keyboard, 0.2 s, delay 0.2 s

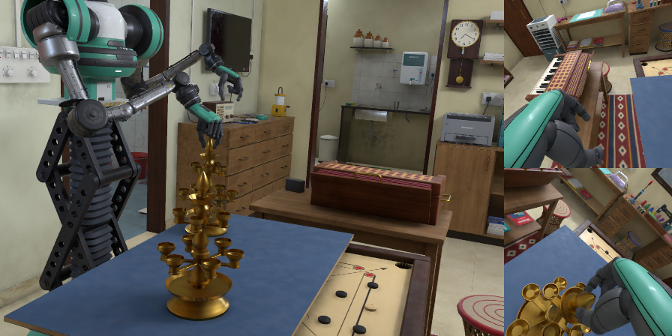R -125 253 1631, 1 100 3, 97 0 -23, 13, tips 15 28 124, 15 66 125, 6 45 63, -10 43 56, -22 42 51. L -77 120 2002, 3 93 -36, -100 1 -7, 28, tips 15 -17 124, 15 -76 126, 7 -43 74, -10 -40 66, -22 -39 60. Base. Camera 581, 1 20 98, 100 -6 0

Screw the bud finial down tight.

R> e10 x13 thumb -1 -8 3 index -1 8 2
